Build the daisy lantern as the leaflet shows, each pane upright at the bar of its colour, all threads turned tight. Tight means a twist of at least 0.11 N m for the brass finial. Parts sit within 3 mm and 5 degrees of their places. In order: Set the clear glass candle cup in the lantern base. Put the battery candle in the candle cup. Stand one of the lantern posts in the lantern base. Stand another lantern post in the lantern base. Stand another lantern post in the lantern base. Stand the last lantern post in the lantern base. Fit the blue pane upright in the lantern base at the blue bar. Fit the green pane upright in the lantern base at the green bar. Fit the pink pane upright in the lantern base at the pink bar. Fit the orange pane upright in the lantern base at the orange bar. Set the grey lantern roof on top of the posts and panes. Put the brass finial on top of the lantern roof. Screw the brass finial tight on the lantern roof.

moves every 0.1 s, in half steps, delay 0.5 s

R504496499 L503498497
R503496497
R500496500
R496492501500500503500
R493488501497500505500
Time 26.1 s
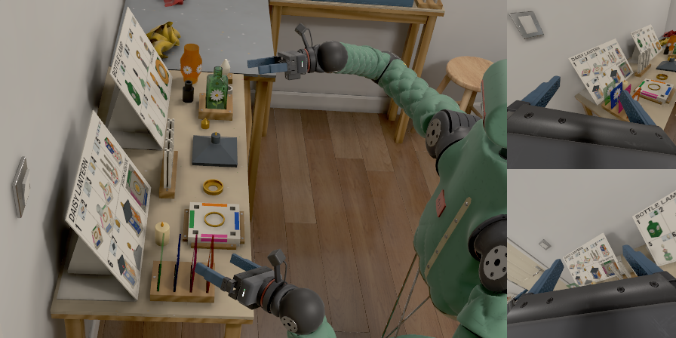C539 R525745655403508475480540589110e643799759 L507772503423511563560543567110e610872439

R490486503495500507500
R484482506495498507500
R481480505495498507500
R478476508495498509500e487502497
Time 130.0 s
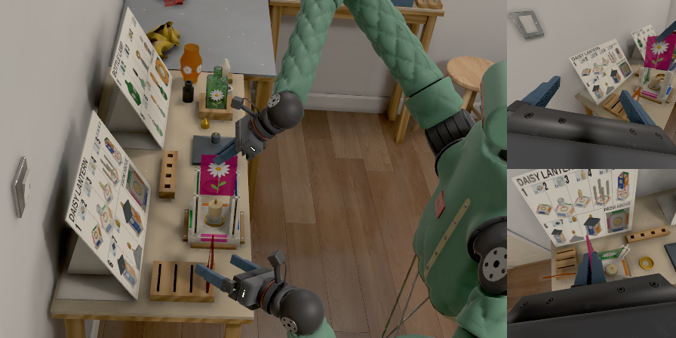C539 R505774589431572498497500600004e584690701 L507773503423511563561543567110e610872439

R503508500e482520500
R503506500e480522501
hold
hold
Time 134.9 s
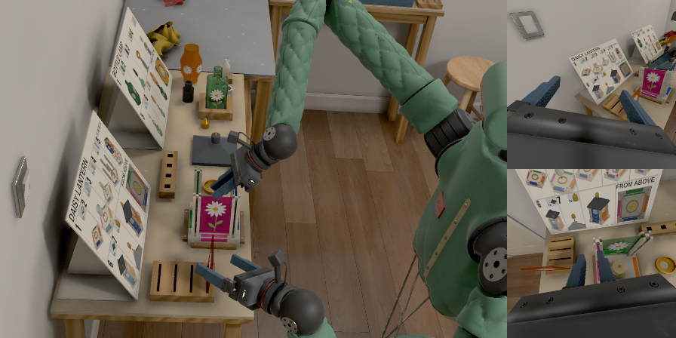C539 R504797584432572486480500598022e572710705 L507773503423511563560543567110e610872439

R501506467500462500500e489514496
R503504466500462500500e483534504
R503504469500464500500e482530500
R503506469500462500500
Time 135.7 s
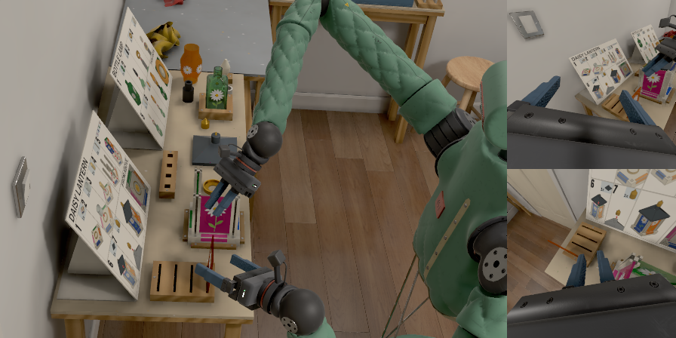C539 R504800569450572453431498572022e570716707 L507773503423511563561543567110e610872439

R504506471501462502500
R506504469500462500500
R505504472500462500500
R507504474500464503500
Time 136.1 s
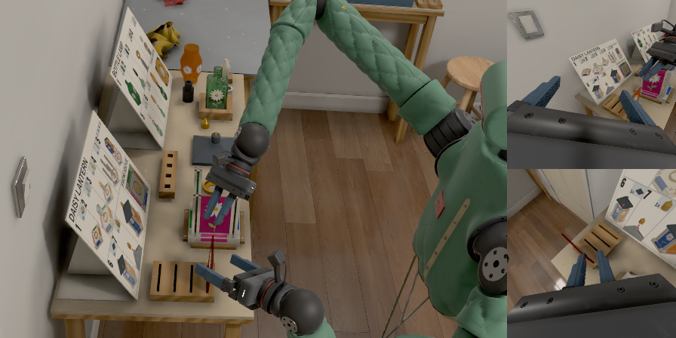C539 R504801562465573441413498550022e567716704 L507773503423511563560543567110e610872439

R506502476498468501500
R505502481500474500500
R504502486500482500500
R504500492498490501500
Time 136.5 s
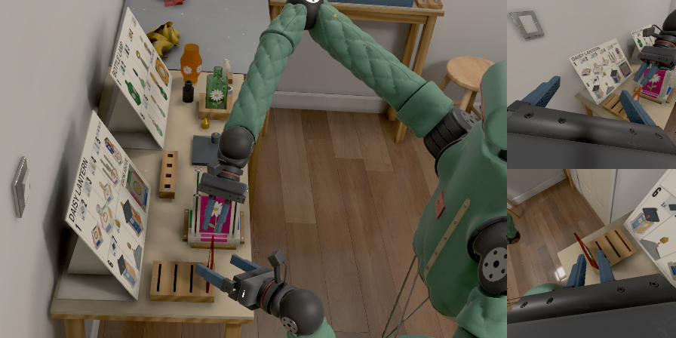C539 R504803556480573435404498527022e562725704 L507773503423511563561543567110e610872439

hold
R503496500500498500500
hold
hold
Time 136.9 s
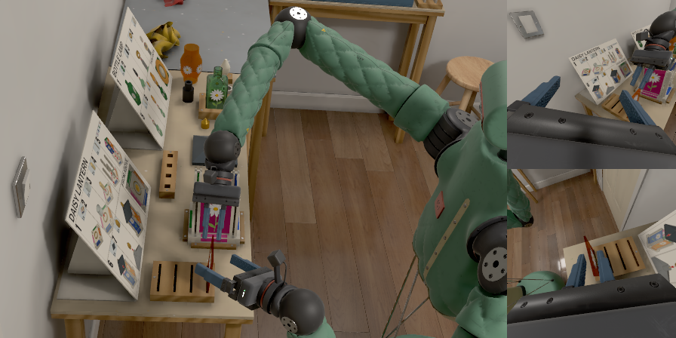C539 R505804551496573432400497503022e556739702 L507773503423511563561543567110e610872439

hold
R502506496e491506489
R502516493
R503526487501498502500
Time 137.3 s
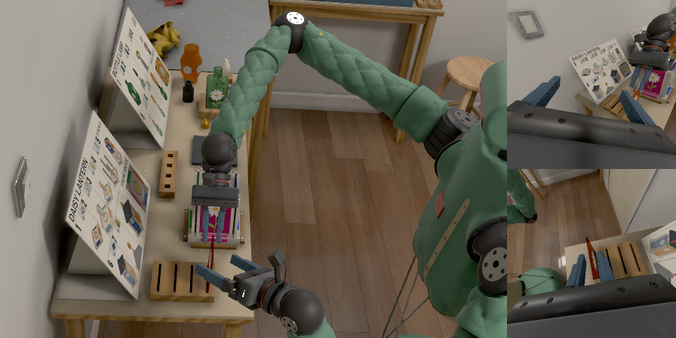C539 R505804550499573432400497498022e555742702 L507773503423511563561543567110e610872439

R501532486
R501526489
R502516493
hold
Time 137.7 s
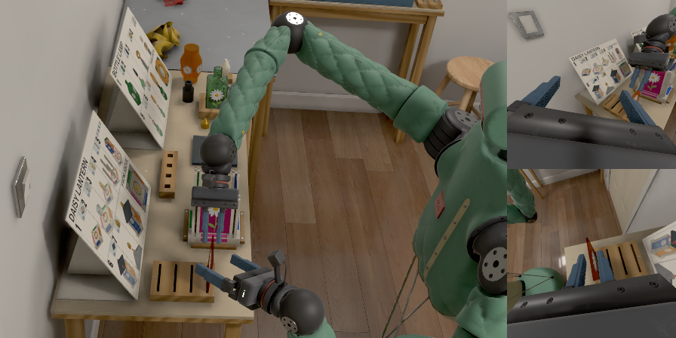C539 R505806549500573432400497498022e554741701 L507773503423511563560543567110e610872439

hold
R501496502498500501478
hold
hold
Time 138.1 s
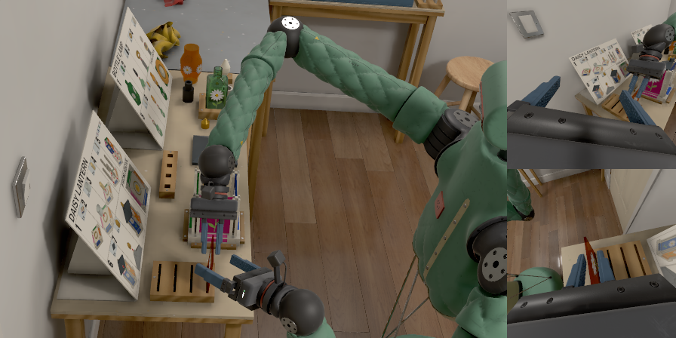C539 R505812546500573432400497497022e552744698 L507773503423511563561543567110e610872439

hold
hold
hold
R503482500
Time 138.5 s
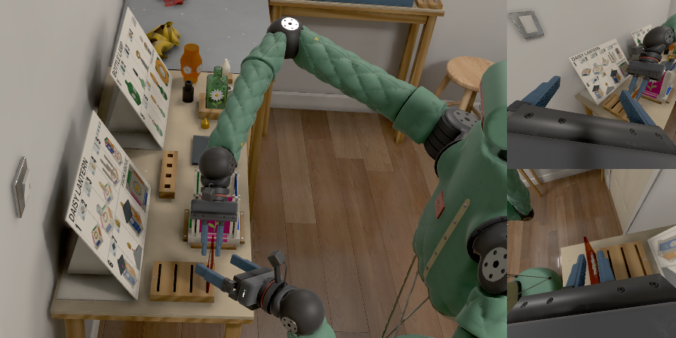C539 R505812546499573432400496497011e552744698 L507773503423511563561543567110e610872439

R503462500
R503434503500502500500e506480500
R502410509500504500500e513464503
R501392517500512500500e523450512
R500394528500520500500e531446518
R499404543500528500500e542438525
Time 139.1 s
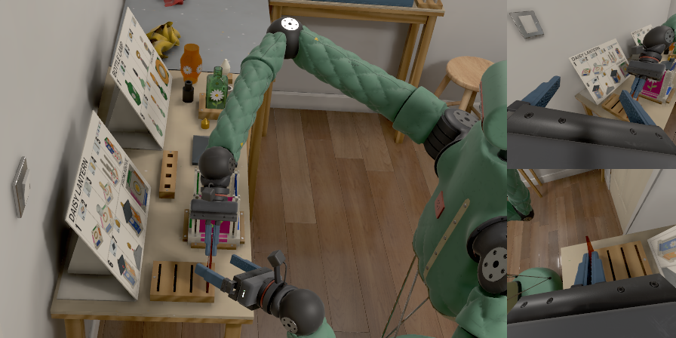C539 R505811546500573432400496497004e552744698 L507773503423511563561543567110e610872439

R500422550500532500500e549436527
R498438554499536498500e550440526
R498452554499538498500
R498462557500538500500
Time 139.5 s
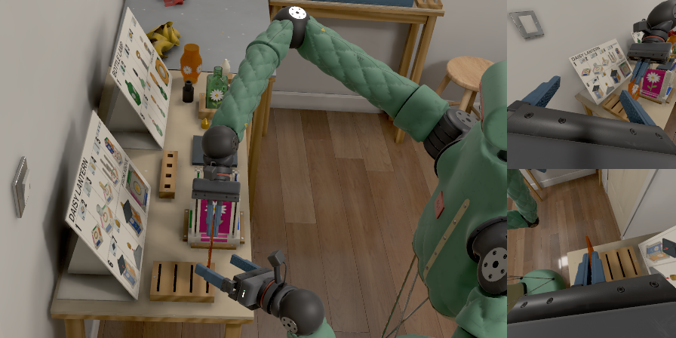C539 R505794548497573432400497501004e556734700 L507773503423511563561543567110e610872439

R499470555502538499500
R499476555502538499500
R499480555500538500500e545452507
R499484555500538500500
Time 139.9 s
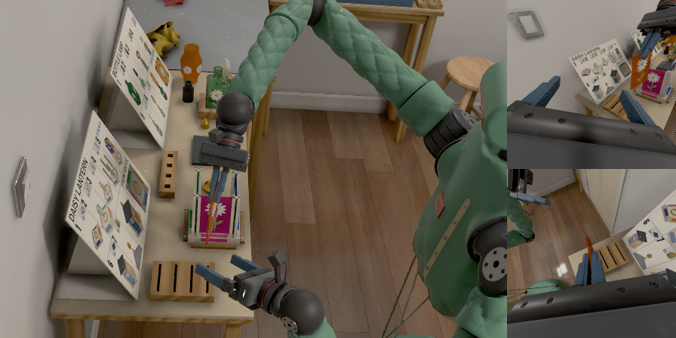C539 R504776559479573435404498528004e571715709 L507773503423511563560543567110e610872439

R499486555500538500500e527486514
R501490557500538500500e516510523
R501494557499536498500e512512521
R499494558499538498500e506522523
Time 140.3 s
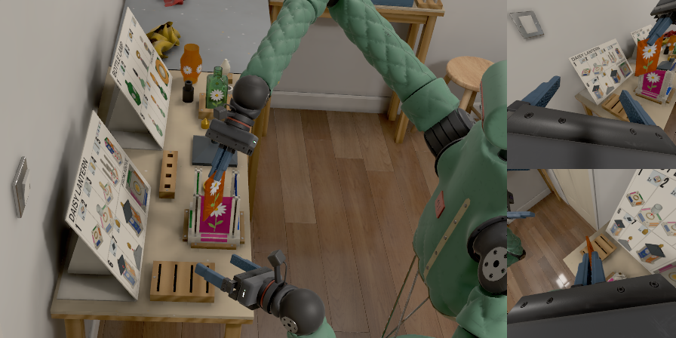C539 R504770571462573443416498554004e583704713 L507773503423511563561543567110e610872439

R501492557500538500500e504524520
R502494556500536500500e509510514
R504492557500538500500e514498507
R504492557500538500500e511494504
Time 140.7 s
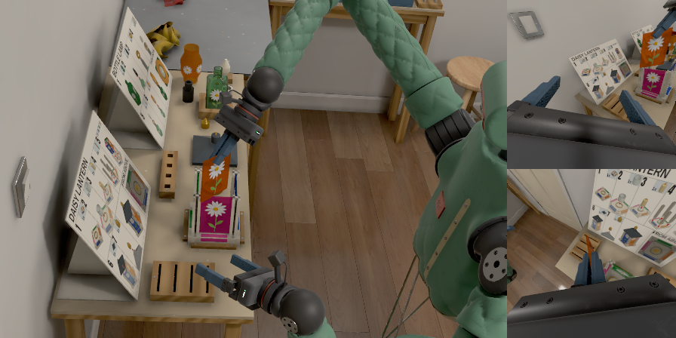C539 R503768582449573454432498573004e589702716 L507773503423511563561543567110e610872439

R502494556500538500500
R502496556500536500500e498510504
R504500551500534500500e492528512
R503510541499528498500
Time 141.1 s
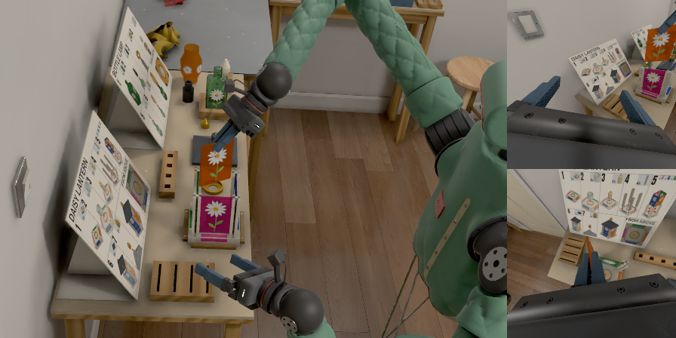C539 R503767596438573472458499591004e594705723 L507773503423511563561543567110e610872439

R503520531500520500500
R504524515500510500500
R503520503
R502510499
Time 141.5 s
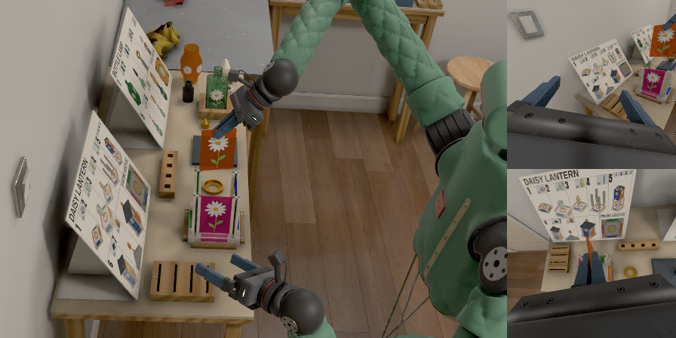C539 R503767607432573488482500598004e597705725 L507773503423511563561543567110e610872439

hold
hold
hold
hold
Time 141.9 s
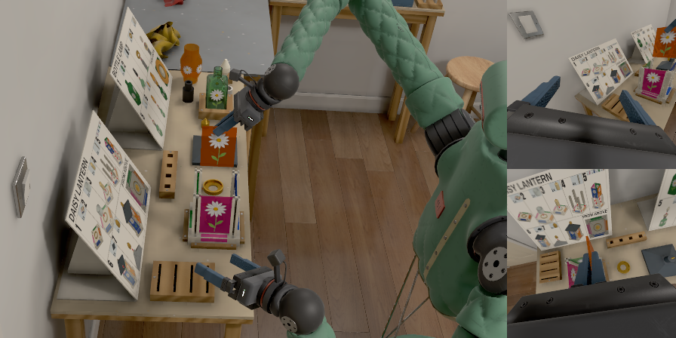C539 R503771614432573498497500600004e596709727 L507773503423511563561543567110e610872439

hold
hold
R503498497
hold
R503496497
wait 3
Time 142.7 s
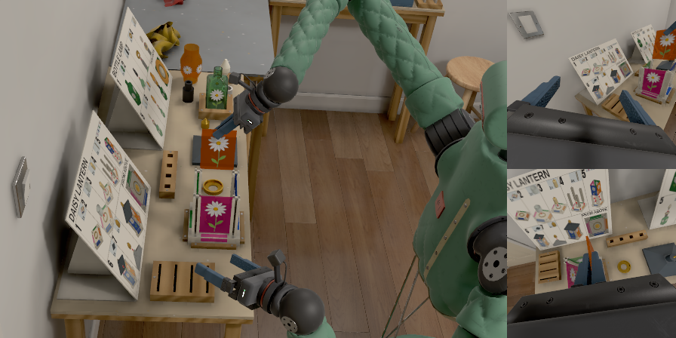C539 R503773614432573498497500600004e595710727 L507773503423511563561543567110e610872439

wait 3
R502498499
R502502499
R503506500
R503506500
R503506500
R502508499
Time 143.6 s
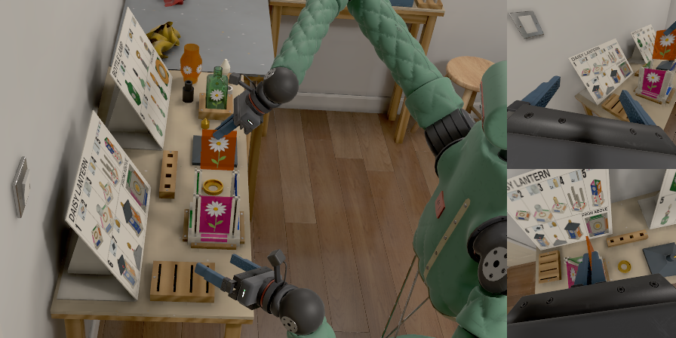C539 R503773614432573498497500600004e595710726 L507773503423511563561543567110e610872439

R503508497
R504508499
R503508500e489498491
R503504500e490496488
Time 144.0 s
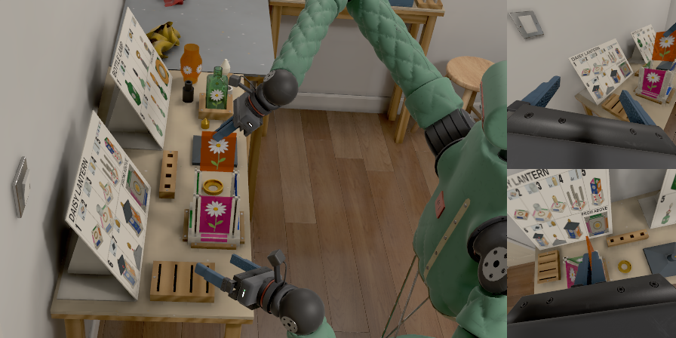C539 R503775614432573498497500600004e595711727 L507773503423511563561543567110e610872439

Re491500492
hold
hold
R502510499
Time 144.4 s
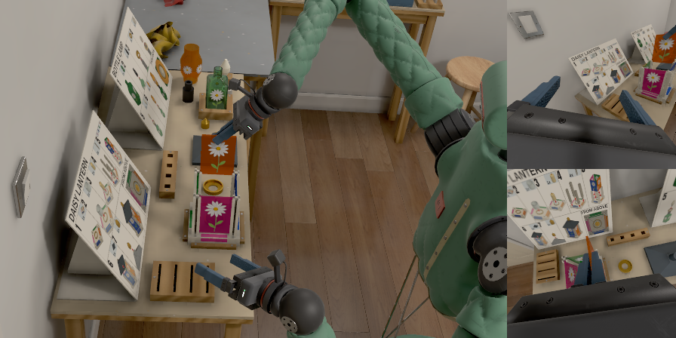C539 R503778614432573498497500600004e594711726 L507773503423511563561543567110e610872439

R502526499
R502546499e467546501
R503562500e461560504
R501572502e465550498
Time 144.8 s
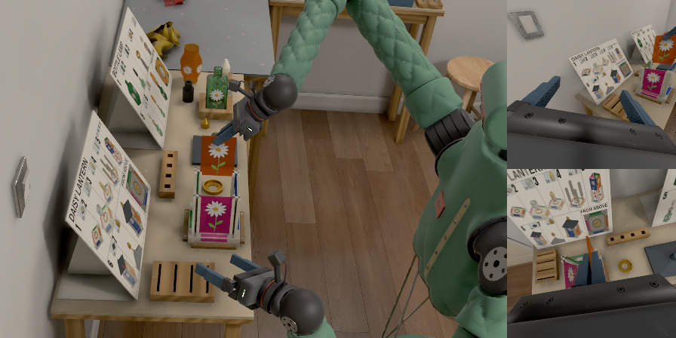C539 R503778614432573498497500600004e594711726 L507773503423511563561543567110e610872439

R503570500e469534492
R504562499
R504554499
R503538500
